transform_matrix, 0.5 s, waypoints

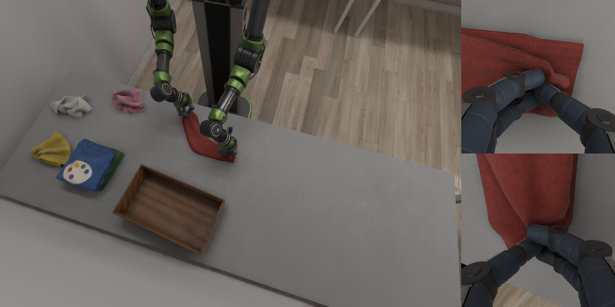R 337 -88 813, 0 0 -100, 55 -83 0, 0, tips 0 -4 144, 12 -1 144, -12 3 147. L 506 181 813, 1 0 -100, 4 100 0, 0, tips 0 5 144, 12 -3 147, -12 -4 146. Base. Camera 870 273 1835, -33 -7 -94, -23 97 1
right matrix: 0.835 0.551 0.002 0.337 0.551 -0.835 0.002 -0.088 0.002 0.000 -1.000 0.813; gripper: 0.000; thumb: 0.000 -0.004 0.144; index: 0.012 -0.001 0.144; middle: -0.012 0.003 0.147
left matrix: -0.999 0.042 0.007 0.506 0.042 0.999 -0.001 0.181 -0.007 -0.001 -1.000 0.813; gripper: 0.000; thumb: 0.000 0.005 0.144; index: 0.012 -0.003 0.147; middle: -0.012 -0.004 0.146
base: 0.000 0.000 0.000

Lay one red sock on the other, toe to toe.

right matrix: 0.834 0.551 0.002 0.333 0.551 -0.834 0.003 -0.085 0.003 -0.001 -1.000 0.806; thumb: 0.000 0.020 0.129; index: 0.012 -0.015 0.136; middle: -0.012 -0.017 0.135
left matrix: -0.999 0.042 0.002 0.501 0.042 0.999 0.007 0.184 -0.002 0.007 -1.000 0.805; thumb: 0.000 -0.019 0.129; index: 0.012 0.017 0.134; middle: -0.012 0.016 0.135
